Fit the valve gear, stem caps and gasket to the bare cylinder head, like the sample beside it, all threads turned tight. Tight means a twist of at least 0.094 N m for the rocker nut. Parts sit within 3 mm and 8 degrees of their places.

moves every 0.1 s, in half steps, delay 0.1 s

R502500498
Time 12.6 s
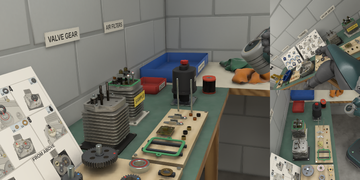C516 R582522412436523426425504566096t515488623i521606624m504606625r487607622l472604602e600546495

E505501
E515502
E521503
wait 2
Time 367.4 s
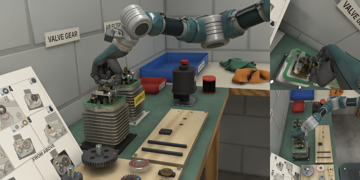C516 R477562479500600501414500551009t517530606i517565608m507544574r490540566l478539559e566528512

R500498497500490500500
hold
R500500497
Ri500499500
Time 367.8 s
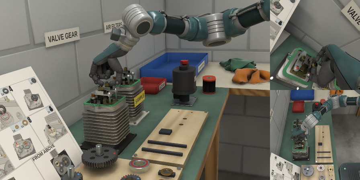C516 R476562479500600501409500541009t517530606i517565608m507544574r490540566l478539559e568527513

Rt500505500i501495500
hold
Ri500495500
Rt500497500i500495500
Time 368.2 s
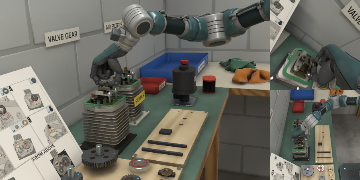C516 R476562479500600501409500542005t517533607i518561608m507544574r490540566l478539559e568527513

Ri500495500
Rt501501498i501497498
Rt501510495i502491494m500500497r500500498l501500498
Rt502517492i503486490r500500497
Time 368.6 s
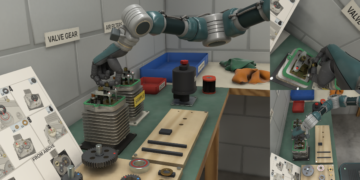C516 R476562479500600501409500542004t518532606i519557608m507544574r490540566l478539559e568527513

Rt502517491i503485489m500500497l501501497
Rt502518491i504482489m500500497r500500497
Rm500500497r500500497l501501498
Rm500500497l500500498
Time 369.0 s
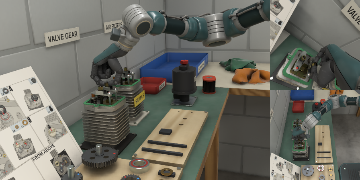C516 R476562479500600501409500542002t518534606i518558608m507544570r490540562l479540556e568527513

Ri504482487m500500497r500500497l500500498
hold
Rm500500497r500501497l500501498
R502500496500508500500
R502500496500518500500m500500497r500501498l500501498
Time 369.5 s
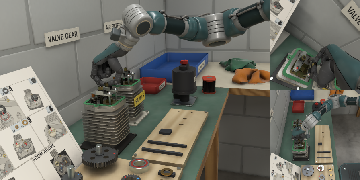C516 R476562479500600501409500542002t518534606i519557609m507544566r490540559l479540553e568527513

R502500496500526500500
R502500496500530500500
R502500496500526500500m500501499r500501499l500501499
R503500498500518500500
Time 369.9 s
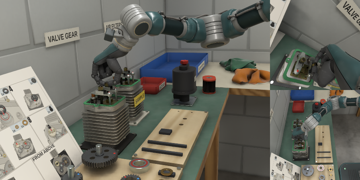C516 R476562479500600501417499556002t516534606i519557609m507544563r490541557l478541552e565528511

R503500498500514500500
R503500498502514499500
R503500498502514499500
R503500498500514500500
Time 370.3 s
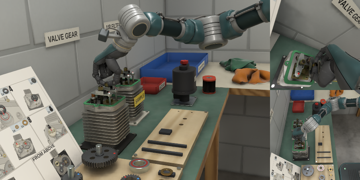C516 R476562479499600501424499565002t515534606i519558609m507545562r490542556l478542551e563529509

R503500498500514500500
R503500498500514500500
R503500498500514500500
R505500497502514499500e490496492
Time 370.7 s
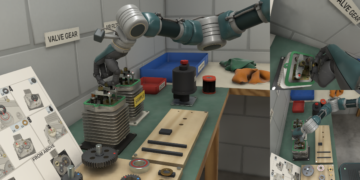C516 R476562479499600501429499571002t515534606i519558609m507545562r490542556l478542551e562529507

R505500497502514499500t506518489i503482487r499501500
R503500498499514498500
R503500498499514498500
R505500497500514500500
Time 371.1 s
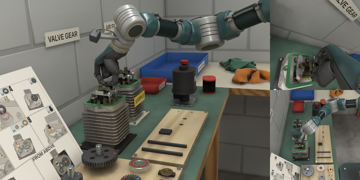C516 R476562479499600501437499578002t515534606i519558609m507545562r490543556l478542551e560529506

R505500497500512500500
hold
R503500498502506499500
R503500498502506499500
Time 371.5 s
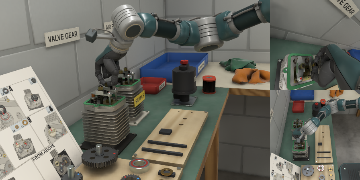C516 R476562479499600501443499582002t515534606i519558609m507545562r490543556l478542551e559529504

hold
R503500498499504498500
R503500498500506500500
R505500497500506500500t508518489
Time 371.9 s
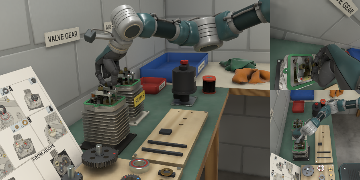C516 R476562479500600501445499583002t515534606i519558609m507545562r490543556l478542551e558529504

hold
hold
R502498496500500500500
hold
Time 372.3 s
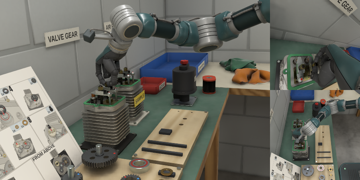C516 R477562479499600501447499584002t515534606i520558609m507545562r490543556l478542551e558529503

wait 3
Rt504510495i501489494
R503500498500502500500t500501500i500499500
Rt500499500i500501500
Rt500498500i500502500
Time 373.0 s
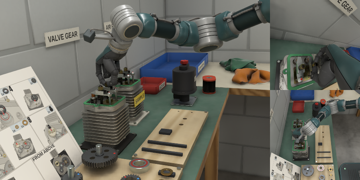C516 R477562479499600501446499584003t515534607i519558609m507545562r490543556l478542551e558529503

Rt500497501i500502500
R500500497500502500500t500496501i500503500
Rt500493500i499509499m500499504r500498502l500499501
Rt500489500i498515498m500498507r500499504l501498505
Rt500489499i497514498m500498508l500499503
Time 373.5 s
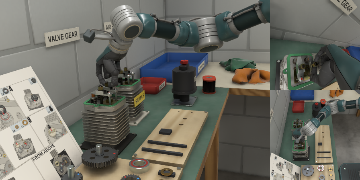C516 R477562478499600501448499585010t515529607i519563609m507544563r490542556l478542551e558530503

Rt501493500i498508500m500500506r500499506l501498505
Ri499502500m499501505l500500503
Rt501500500r500499505
Rm500500502r500500502l500500502
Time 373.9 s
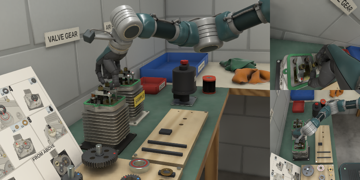C516 R477562479499600501448499585026t516518607i517576608m506543572r490540563l478540557e558530503

Rr500500502
hold
Rl501500501
R500490497
R500476497502498499500
